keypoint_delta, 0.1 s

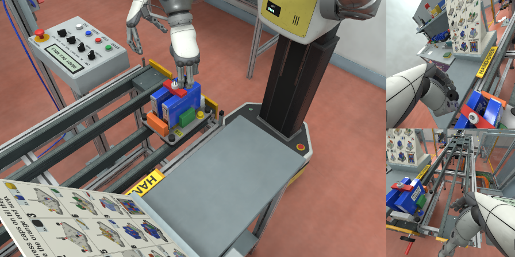R -146 642 926, 49 85 -19, -74 29 -60, 104, tips 9 -10 133, 25 112 135, 7 113 135, -11 113 131. L -31 584 653, 0 100 0, -29 0 96, 25, tips 15 -28 134, 26 -68 136, 6 -70 135, -11 -47 60. Base. Camera 815, 0 78 63, 100 0 0

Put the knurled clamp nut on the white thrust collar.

R500500500 L480503531501500485499500516t499484496i499508498m500507498r500500500
